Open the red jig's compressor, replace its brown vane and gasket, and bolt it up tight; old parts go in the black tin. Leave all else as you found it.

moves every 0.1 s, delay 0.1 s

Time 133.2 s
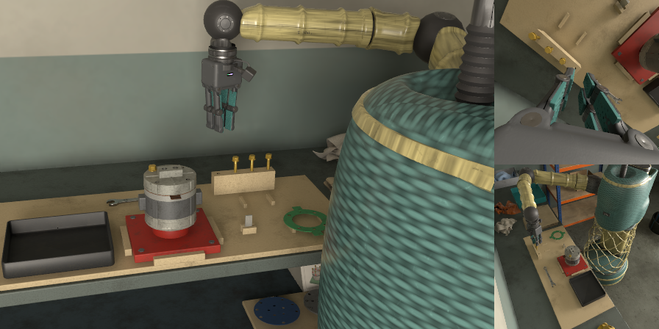C523 R484616579499600500422499438019e607566589

R467491454500531500500
R467497453500529500500
R467499453499528500500e460488494
R467500453499527501500e459491493
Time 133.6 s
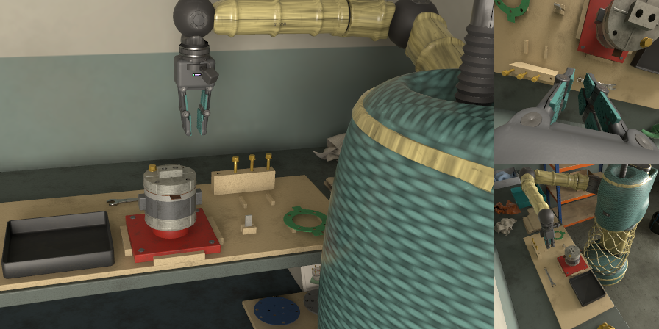C523 R470613558500600501402501480019e591557586

R467500454500526501500e459490491
R471502460500523500500
R477506468499518500500
R486509480499512501500
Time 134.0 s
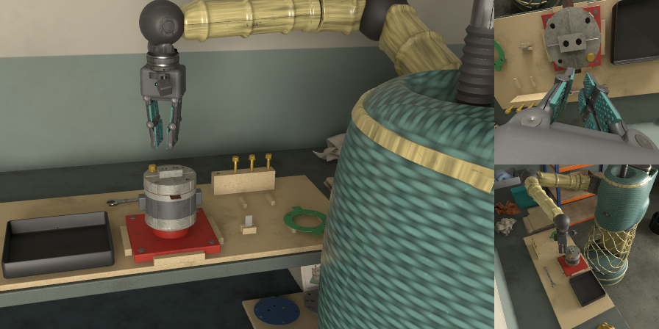C523 R458613539501600501401501517019e573552582

R495510492
R500508499
hold
hold
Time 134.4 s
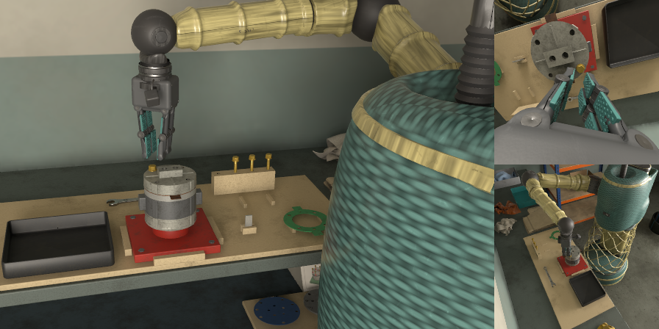C523 R455617536500600500403500524019e568553580

R500500499
R499503499
R498505500500499500500
R499506500
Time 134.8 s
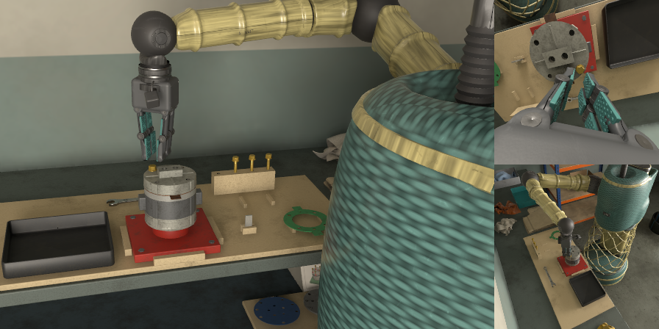C523 R455618535500600500403500523019e568553581

R500506499
R500506499
R499506500
R500505500
